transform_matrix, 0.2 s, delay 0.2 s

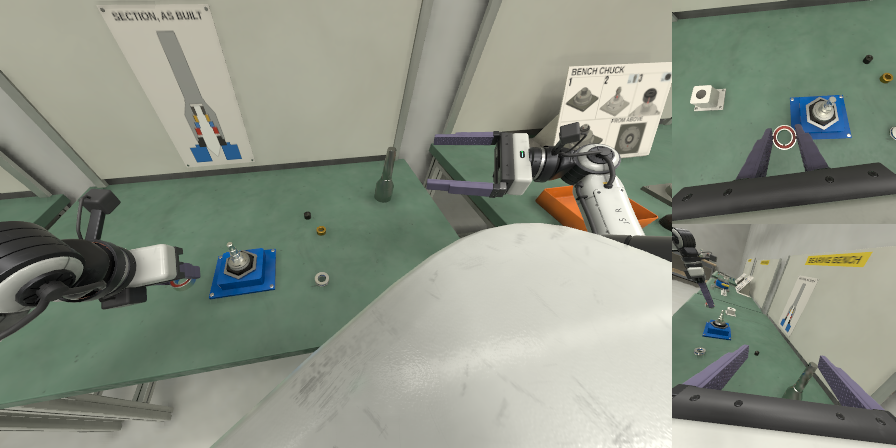R 325 -522 1027, 87 46 -17, 49 -83 27, 128. L 504 31 909, 44 -22 -87, -43 -90 0, 41. Base. Camera 131 -52 1301, 52 -45 -73, -65 -76 0
right matrix: 0.018 0.494 0.869 0.325 0.324 -0.825 0.463 -0.522 0.946 0.273 -0.175 1.027; gripper: 0.128
left matrix: 0.786 -0.435 0.439 0.504 -0.378 -0.900 -0.215 0.031 0.489 0.003 -0.872 0.909; gripper: 0.041
base: 0.000 0.000 0.000

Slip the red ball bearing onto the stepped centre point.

right matrix: 0.017 0.494 0.869 0.325 0.323 -0.825 0.463 -0.522 0.946 0.273 -0.174 1.027
left matrix: 0.740 -0.526 0.420 0.507 -0.454 -0.851 -0.265 -0.051 0.497 0.005 -0.868 0.953; gripper: 0.031
